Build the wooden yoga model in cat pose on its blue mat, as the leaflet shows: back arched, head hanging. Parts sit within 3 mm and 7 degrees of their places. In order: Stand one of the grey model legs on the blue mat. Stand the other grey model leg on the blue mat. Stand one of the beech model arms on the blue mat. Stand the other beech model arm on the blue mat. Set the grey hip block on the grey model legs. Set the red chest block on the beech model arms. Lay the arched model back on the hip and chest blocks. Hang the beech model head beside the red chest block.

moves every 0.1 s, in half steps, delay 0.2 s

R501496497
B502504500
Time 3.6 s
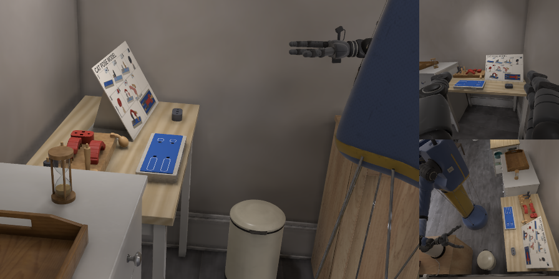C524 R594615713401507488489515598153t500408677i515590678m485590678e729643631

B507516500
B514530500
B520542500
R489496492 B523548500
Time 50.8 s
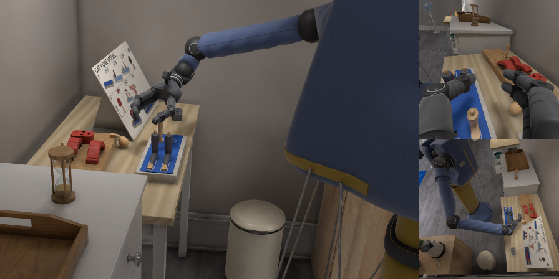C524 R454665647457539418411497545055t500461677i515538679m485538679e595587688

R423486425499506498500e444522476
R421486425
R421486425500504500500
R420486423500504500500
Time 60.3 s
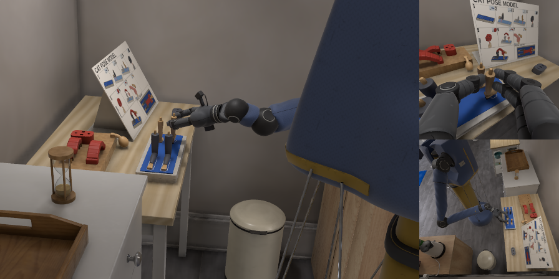C524 R484671659425541552556498583013t500482677i515517678m485517678e652631661

R500506496
R501508497
R501508497
R501508497
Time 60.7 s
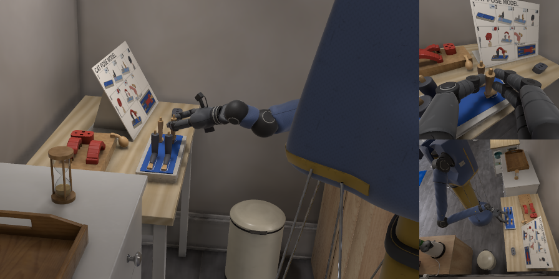C524 R484673659425541552556498583013t500482677i515517678m485517678e652631661

R500508496
R500506496
hold
hold
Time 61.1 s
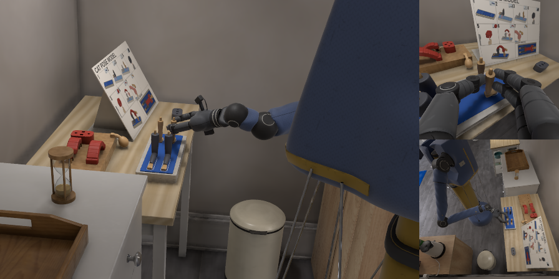C524 R484675659425541552556498583013t500482677i515517678m485517678e652632660

R501496497
hold
Rt500506498i500495499m500495498
Rt500501500i500499500m500499500
Rt500499500i500501500m500502500
Rt500497500i500503500m500503500
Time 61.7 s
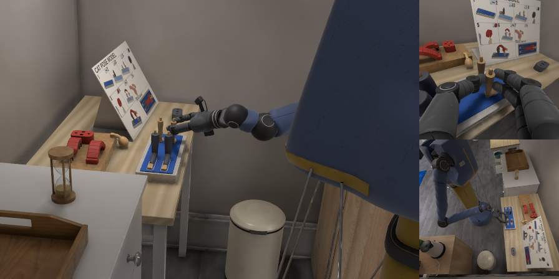C524 R484676659425541552556498583014t500482677i515518678m485518678e652632660

Rt500496499i500504499m500504499
Rt500492500i500508500m500507500
Rt500485500i500515500m500514500
Rt500479500i500521500m500521500
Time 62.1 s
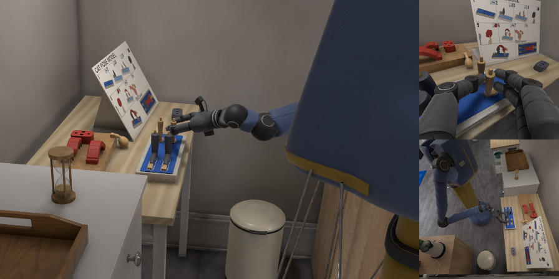C524 R484676659425541552556498583021t500478677i515521678m485521678e652632660

Rt500475500i500525500m500525500
Rt500474500i500527500m500527500
Rt500476500i500524500m500525500
Ri500516499
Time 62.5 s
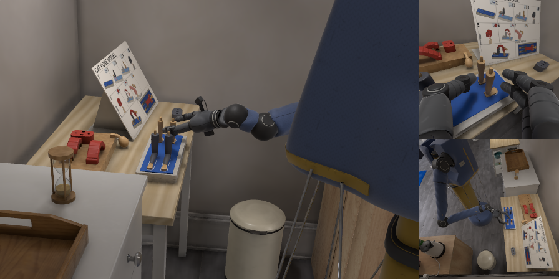C524 R484676659425541552556498583070t500453677i515545679m485545679e652632660

hold
Rm500503499
hold
hold
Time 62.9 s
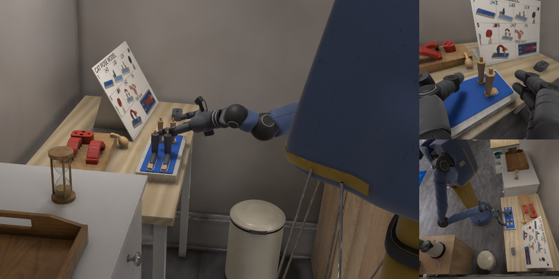C524 R484676659425541552556498583109t500434677i515565678m485565678e652632660

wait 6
R503488496
R507472492e504486512
R509450491498498496500
R506430494497494490500
R501432506497490486500e516422559
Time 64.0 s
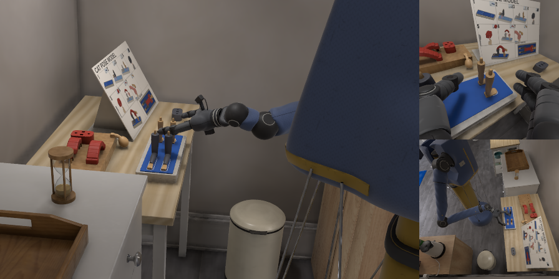C524 R485671658425542552556498583110t500434677i515565678m485566678e653630662

R498456526496488484500e515404569
R499478544494488485500e518404563
R502488554493486483500
R501496565492486481500
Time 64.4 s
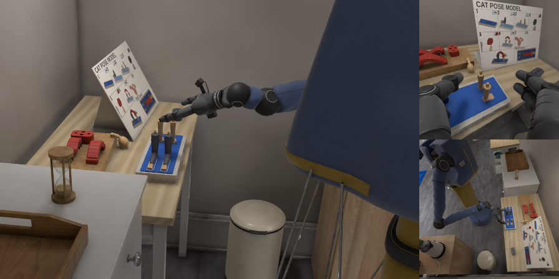C524 R485662662426549546551495586110t500433677i515566678m485566678e655615673

R502506576490484478500
R501512590491482475500
R499512600490482473500
R500514605490482473500
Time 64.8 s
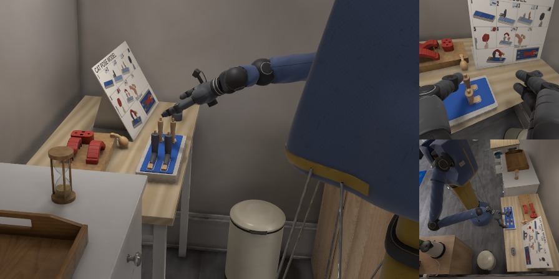C524 R484662676429560537541493591110t500433677i515566678m485566678e655602680

R500512609490482473500
R500512605490482473500
R496510607490482473500e437474522
R496512602492482472500e427476521
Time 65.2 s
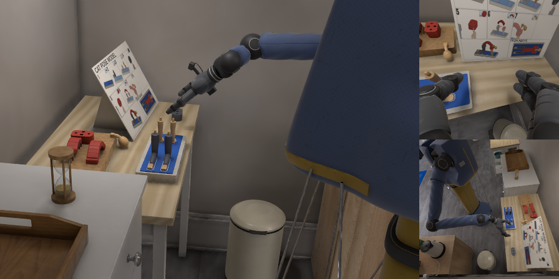C524 R484667701438575522526493596110t500433677i515566678m485566678e649596685

R495514605492482472500e415480519
R496514602493484474500
R496512598493484474500
R496510589494486476500
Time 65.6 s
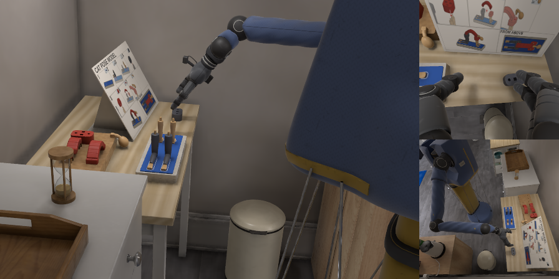C524 R484671723450586509512496599110t500433677i515566678m485566678e633591689

R496508577496488480500
R498512551499490485500
R500514525499494489500
R500512504501496493500
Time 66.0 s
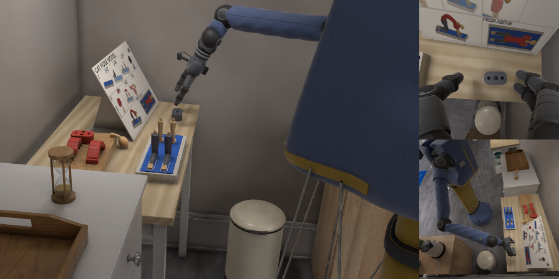C524 R484674738460592501502500600110t500433677i515566678m485566678e615587691

hold
hold
hold
hold
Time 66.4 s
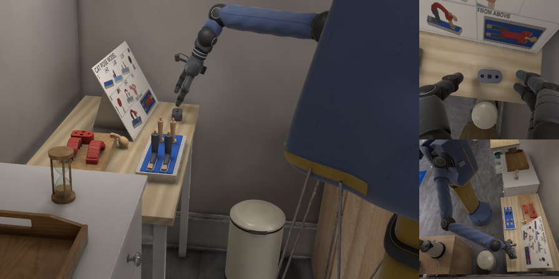C524 R484676740464593500499500600110t500433677i515566678m485566678e611587690

hold
hold
R500516500t500506499i500495500m500495500
R498536501t500507499
R498550501t500505500i500494500m500494500
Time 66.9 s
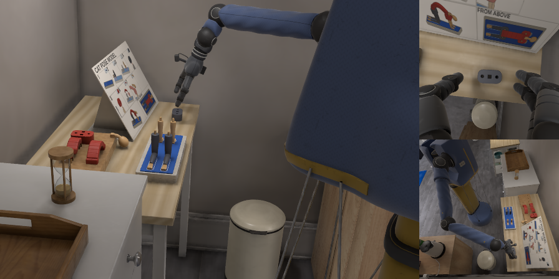C524 R483678740464593500500500600108t500435677i515565678m485565678e611588690

R498548501500498500500i500494500m500494500
R500542500i500494500m500494500
R499534498t500501500i500494500m500494500e481510494
R498528496t500502500i500494500m500494500
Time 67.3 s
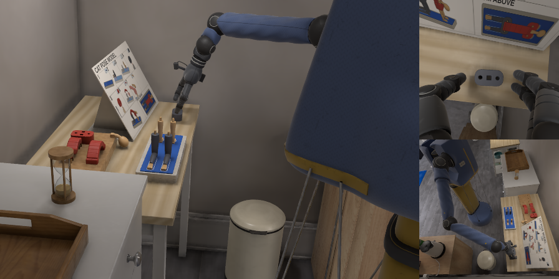C524 R483687741465594499498500600097t500439677i515558678m485558678e607592688

R498520496t500503500i500495500m500495500
R498510496t500504500i500495500m500495500
R501502497t500504500i500495500m500495500
Rt500504500i500495500m500495500
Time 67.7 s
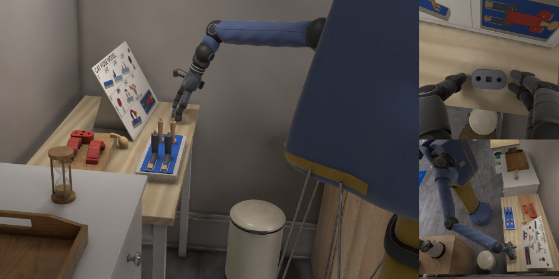C524 R482693741465593499498500600088t500442677i515552678m485552678e606593688

Rt500505500i500495500m500495500
Rt500505500i500495500m500495500
Rt500505500i500495500m500495500
Rt500505500i500495500m500495500
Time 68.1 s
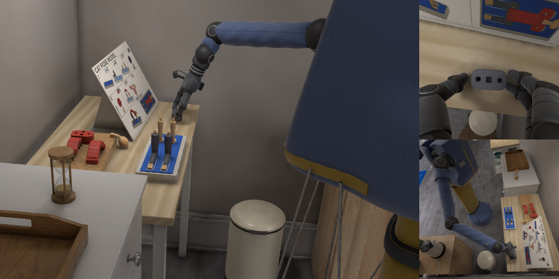C524 R483694741464593499499500600076t500448677i515545678m485545678e606593688

Rt500505500i500495500m500495500
Rt500501500i500499500m500499500
Rt500508499i500495499m500494499
Rt500517497i500488498m500488498
Rt500522496i500484497m500484497
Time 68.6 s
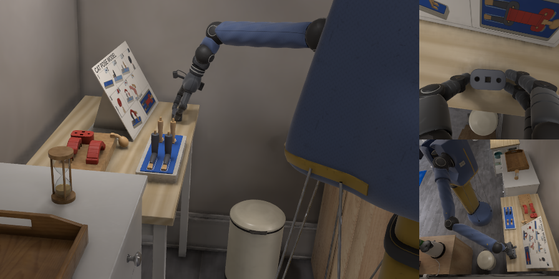C524 R483694741464593499499500600070t500450677i515543678m485543678e606593688

hold
Rt500522496i500482497m500482497
hold
hold
Ri500483497
